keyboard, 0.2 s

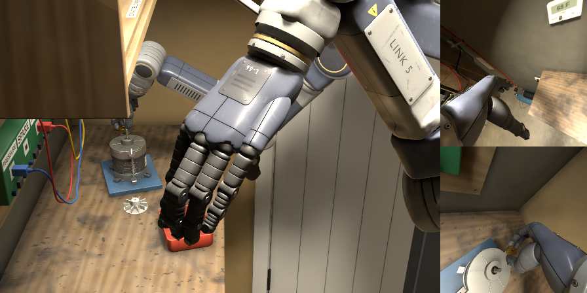R -246 701 1376, 0 100 0, -64 0 77, 17, tips 15 30 124, 23 62 125, 6 62 125, -10 41 57, -22 41 51. L -7 325 497, -7 100 6, 66 1 75, 96, tips 15 12 123, 21 -106 124, 4 -106 125, -13 -107 122, -28 -104 102. Base. Camera 1678, 0 48 88, 100 0 0

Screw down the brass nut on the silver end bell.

R> q1 x14 thumb -2 -7 2 index 1 4 1 middle 0 4 2
